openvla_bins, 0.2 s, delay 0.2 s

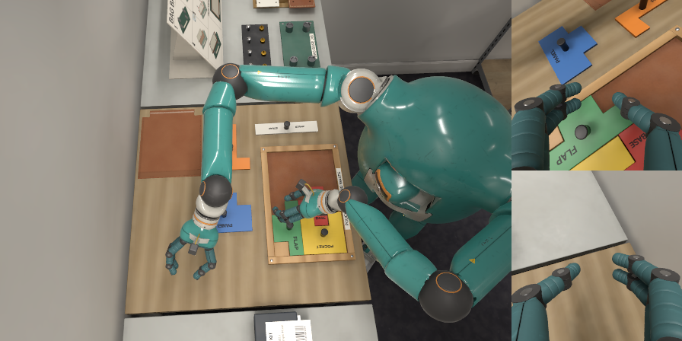R -172 246 994, -36 86 38, -93 -34 -10, 41, tips 0 -30 145, 12 28 146, -12 28 146. L 81 99 1149, -66 11 75, 51 -66 55, 39, tips 0 29 145, 12 -27 147, -12 -28 147. Base. Camera 1158, 2 -42 -91

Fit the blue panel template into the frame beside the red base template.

128 128 128 128 128 128 82 128 128 128 128 128 128 128 128 128 93 130 127 128 117 110 80 128 128 128 128 128 128 128 128 128 128 128 128
